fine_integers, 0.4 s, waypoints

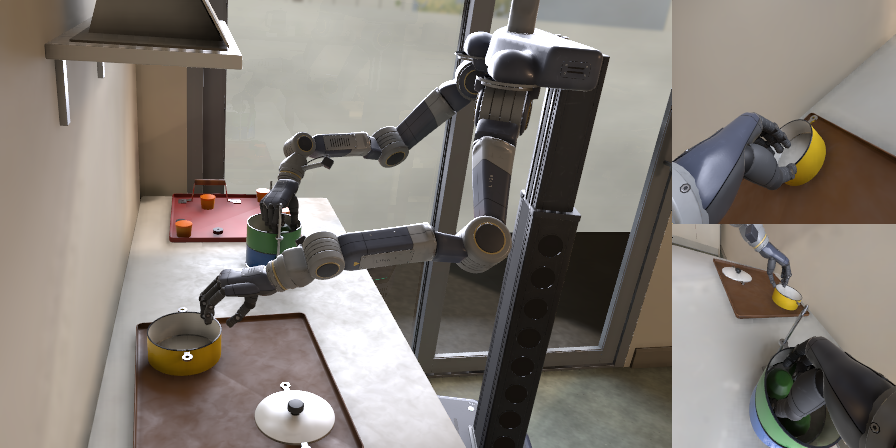R 530 93 93, -17 19 -97, 46 88 9, 36, tips 15 11 124, 14 81 125, 7 43 74, -10 41 65, -22 40 58. L 592 495 87, 37 2 -93, -93 -7 -37, 24, tips 15 -27 124, 21 -67 126, 4 -66 125, -13 -67 122, -28 -69 109. Base. Camera 353 1508 706, 4 -93 -37, -99 -7 9
52978,9250,9262,-6777,-28427,-2140,3569,1473,1141,12448,1446,8111,12536,660,4309,7382,-986,4056,6452,-2182,4001,5776,59166,49520,8655,-20843,19316,-3744,2437,1485,-2703,12419,2117,-6660,12586,411,-6620,12517,-1269,-6675,12170,-2762,-6878,10927,0,0,0

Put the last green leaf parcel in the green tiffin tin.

51631,7815,15018,-6791,-28292,-2116,3573,1481,1133,12449,1447,8132,12537,662,4310,7408,-986,4056,6652,-2182,4001,5876,59158,49555,8613,-20842,19315,-3744,2419,1491,-2727,12420,2110,-6730,12582,413,-6633,12520,-1267,-6680,12167,-2770,-6910,10924,13,-37,-4
